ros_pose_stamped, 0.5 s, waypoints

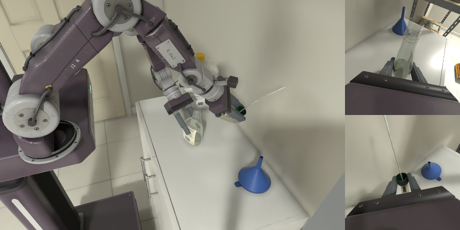R 628 -158 1035, 70 -2 -71, -36 -88 -32, 34. L 516 -21 875, 28 -72 -64, -93 -36 -1, 50. Camera 247 -672 1529, 21 74 -64, 96 -29 -3
right_pose: {position: {x: 0.6276, y: -0.1578, z: 1.0348}, orientation: {x: -0.895, y: 0.234, z: -0.369, w: 0.085}}
right_gripper: {position: 0.0339}
left_pose: {position: {x: 0.5161, y: -0.0205, z: 0.8747}, orientation: {x: 0.744, y: -0.513, z: 0.353, w: 0.240}}
left_gripper: {position: 0.0497}

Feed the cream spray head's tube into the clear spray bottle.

right_pose: {position: {x: 0.5930, y: -0.1293, z: 1.0969}, orientation: {x: -0.857, y: 0.429, z: -0.183, w: 0.219}}
right_gripper: {position: 0.0240}
left_pose: {position: {x: 0.5156, y: -0.0208, z: 0.8734}, orientation: {x: 0.746, y: -0.514, z: 0.351, w: 0.239}}
left_gripper: {position: 0.0394}
